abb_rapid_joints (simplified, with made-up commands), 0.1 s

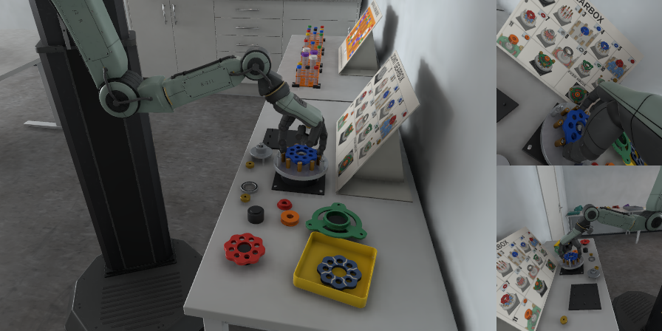R joints -74 7 102 -7 -73 8, 237 520 90, 3 -2 -100, 42 91 -1, 53, tips 20 7 149, 20 104 150, 8 54 76, -14 51 67. Torso joints 730. Base. Camera 1046 167 603, -81 20 -54, 25 97 -2
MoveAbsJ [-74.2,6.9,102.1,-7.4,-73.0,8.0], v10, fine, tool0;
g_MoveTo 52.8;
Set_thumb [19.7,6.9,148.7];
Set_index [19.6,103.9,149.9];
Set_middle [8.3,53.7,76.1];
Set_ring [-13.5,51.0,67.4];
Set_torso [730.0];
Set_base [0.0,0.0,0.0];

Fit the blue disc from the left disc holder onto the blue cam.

MoveAbsJ [-74.2,6.9,102.2,-7.4,-73.0,8.0], v10, fine, tool0;
g_MoveTo 37.9;
Set_thumb [20.3,21.7,148.6];
Set_index [20.6,89.3,149.7];
Set_middle [8.3,53.2,76.3];
Set_ring [-13.5,50.9,67.9];
Set_base [-0.1,0.0,0.0];
